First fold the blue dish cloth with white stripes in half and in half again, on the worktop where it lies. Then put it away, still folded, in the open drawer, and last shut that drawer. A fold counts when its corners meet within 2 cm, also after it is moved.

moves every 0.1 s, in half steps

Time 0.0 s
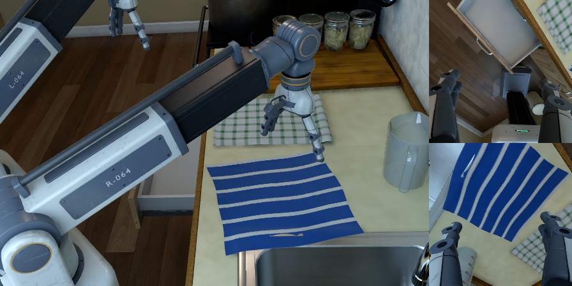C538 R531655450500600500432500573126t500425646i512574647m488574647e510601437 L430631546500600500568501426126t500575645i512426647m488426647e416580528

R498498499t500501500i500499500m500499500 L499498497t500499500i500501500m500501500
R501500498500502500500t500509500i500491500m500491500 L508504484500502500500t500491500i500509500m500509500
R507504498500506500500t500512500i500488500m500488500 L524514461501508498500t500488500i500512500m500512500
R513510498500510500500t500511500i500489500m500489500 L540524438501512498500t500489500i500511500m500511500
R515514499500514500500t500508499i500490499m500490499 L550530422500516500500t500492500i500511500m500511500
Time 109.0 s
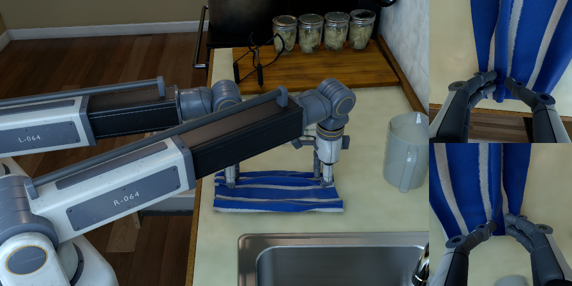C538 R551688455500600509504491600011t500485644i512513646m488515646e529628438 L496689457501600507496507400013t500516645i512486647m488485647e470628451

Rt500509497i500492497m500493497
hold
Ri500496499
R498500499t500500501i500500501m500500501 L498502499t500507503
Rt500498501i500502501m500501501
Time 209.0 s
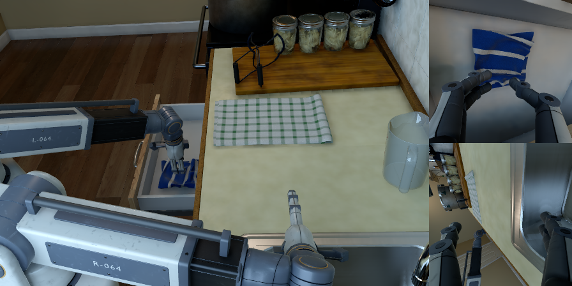C538 R525676402503553585498585447126t500424645i512573647m488574646e499641355 L453745544502595530504469595028t500523646i512478647m488478647e433678508

L513468549487500500500
L511474542489500501500
L506484525494500500500
L501492509
hold
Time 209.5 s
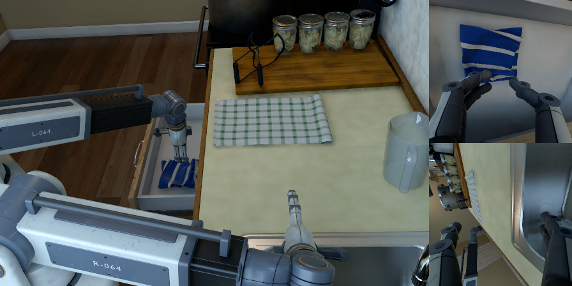C538 R525676402503553585498585447126t500424645i512573647m488574646e499641355 L455741550501597524504476597028t500523646i512478647m488478647e436673520

hold
hold
hold
L498500499
hold
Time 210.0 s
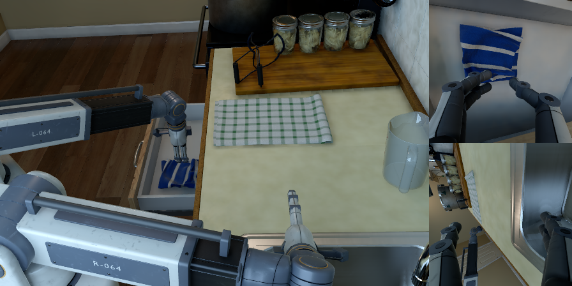C538 R525676402503553585498585447126t500424645i512573647m488574646e499641355 L455741550501597524504476597028t500523646i512478647m488478647e436673520

hold
hold
L493518502489498501500t500508500i500492500m500492500
L488538504480500502500t500516500i500484500m500484500
L482558509472500501500
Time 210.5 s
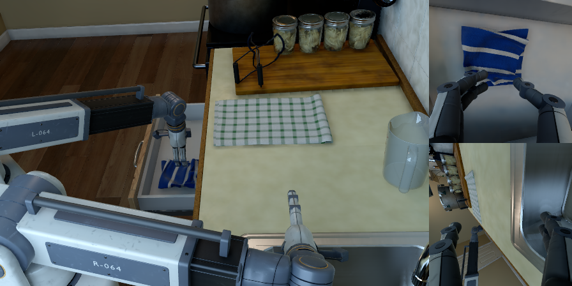C538 R525676402503553585498585447126t500424645i512573647m488574646e499641355 L454747551500599516504484599048t500533646i512468647m488468647e436676523

L482564511470500501500
L484560509473500499500
L487550506479500499500
L491540501489500501500
L496532501496500501500
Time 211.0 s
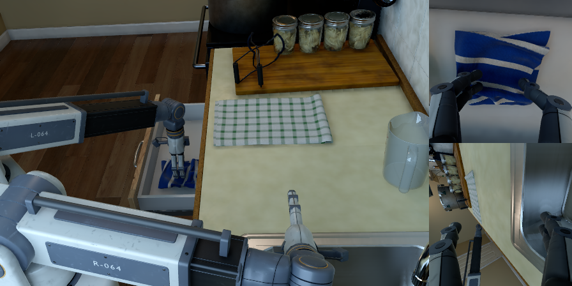C538 R525676402503553585498585447126t500424645i512573647m488574646e499641355 L451761552500600498504502600060t500539646i512462647m488462646e435688536

L498518499
hold
L500498500
hold
hold
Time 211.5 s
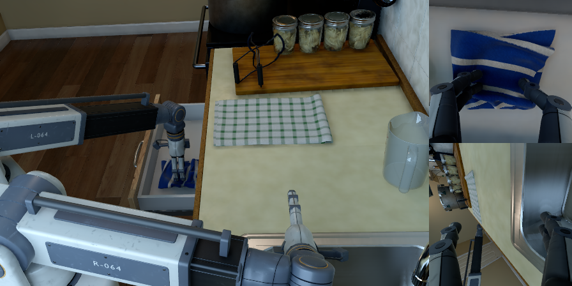C538 R525676402503553585498585447126t500424645i512573647m488574646e499641355 L451762552500600498504502600060t500539646i512462647m488462646e435690536

L498498499
L498500499
L498502499
hold
L500502500
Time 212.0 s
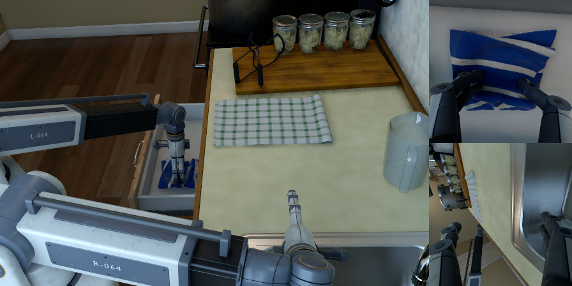C538 R525676402503553585498585447126t500424645i512573647m488574646e499641355 L451763552500600498504502600060t500539646i512462647m488462646e435691536

L500502500
L498502499
hold
hold
Lt500501500
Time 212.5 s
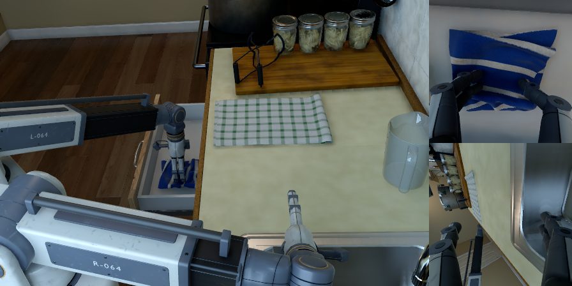C538 R525676402503553585498585447126t500424645i512573647m488574646e499641355 L451763552500600498504502600060t500539645i512462647m488462646e435691536

hold
hold
hold
hold
L500502500
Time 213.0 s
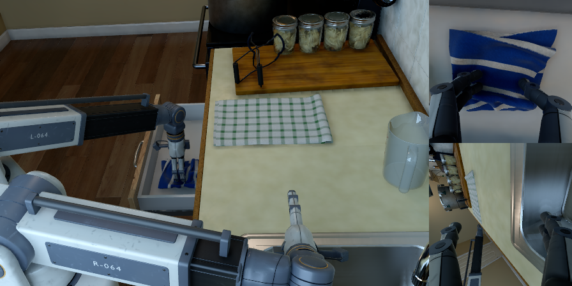C538 R525676402503553585498585447126t500424645i512573647m488574646e499641355 L451763552500600498504502600060t500539645i512462647m488462646e435691536

Li500500499
L498502499
hold
hold
L498502499500500500500
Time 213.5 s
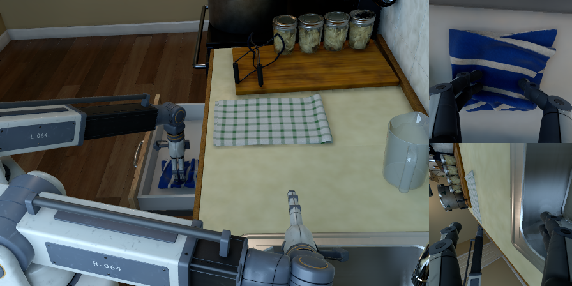C538 R525676402503553585498585447126t500424645i512573647m488574646e499641355 L451763552500600499504501600060t500539645i512462646m488462646e435691536

L498502499502500501500i500500501
Lt500502501
hold
hold
hold
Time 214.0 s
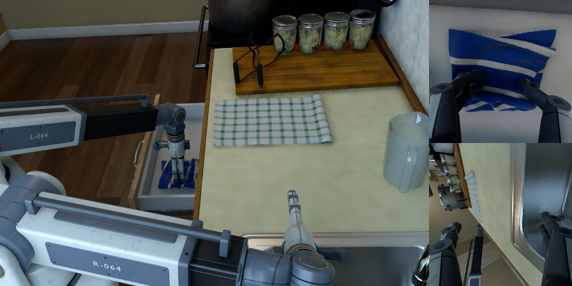C538 R525675402503553585498585447126t500424645i512573647m488574646e499641355 L451763552500600500504500600060t500539646i512462647m488462646e435691535

L503502499500492500500
L507502498500480500500
L511502498500470500500
L513502498498466499500t500501500
L515500499498464499500
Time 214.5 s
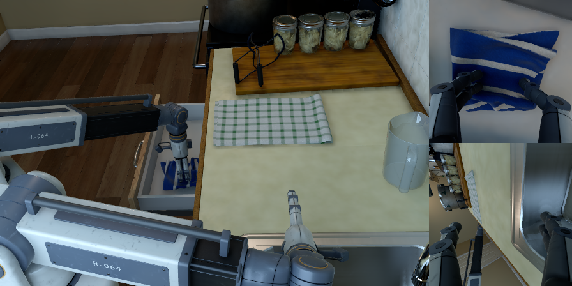C538 R525675402503553585498585447126t500424645i512573647m488574646e499641355 L453763552500600500484500599061t500540646i512462647m488462646e436691535

L513502498498464499500
L511502498500464500500
L507500498500464500500i500499500
L505500497500464500500
L503502497498464499500t500499499
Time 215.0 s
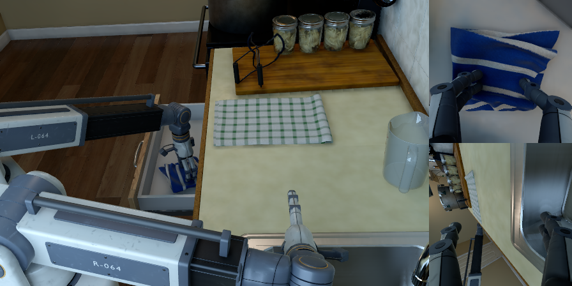C538 R525676402503553585498585447126t500424645i512573647m488574646e499641355 L455763552500600500455500589061t500540646i512463647m488462646e439691535

L503502499498464499500
L501500498500464500500m500500501
L501500498500464500500
L503502499500464500500
L503502499500464500500
